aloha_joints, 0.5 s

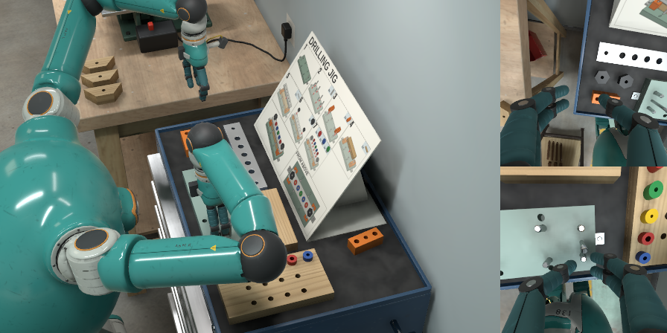R joints 115 63 -64 131 -69 99 11, 337 -130 61, 2 -9 -100, -11 -99 9, 19, tips 0 -19 146, 12 18 146, -12 17 146. L joints 132 86 -87 110 -64 96 -38, 434 269 127, 1 0 -100, 0 -100 0, 43, tips 0 31 145, 12 -29 147, -12 -29 147. Torso joints 429. Base. Camera 9 -1226 1313, 25 68 -69, 93 -36 -2
[2.297, 1.506, -1.526, 1.916, -1.118, 1.681, -0.668, 0.34, 0.000, 0.031, 0.145, 0.012, -0.029, 0.147, -0.012, -0.029, 0.147, 2.000, 1.107, -1.113, 2.284, -1.207, 1.728, 0.193, 0.15, 0.000, -0.019, 0.146, 0.012, 0.018, 0.146, -0.012, 0.017, 0.146, 0.429, 0.000, 0.000, 0.000]

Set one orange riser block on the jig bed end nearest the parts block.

[2.300, 1.507, -1.525, 1.916, -1.118, 1.684, -0.668, 0.34, 0.000, 0.031, 0.146, 0.012, -0.030, 0.147, -0.012, -0.030, 0.147, 2.015, 1.273, -1.116, 2.009, -1.125, 1.813, 0.175, 0.67, 0.000, -0.052, 0.146, 0.012, 0.050, 0.147, -0.012, 0.050, 0.147, 0.428, 0.000, 0.000, 0.000]
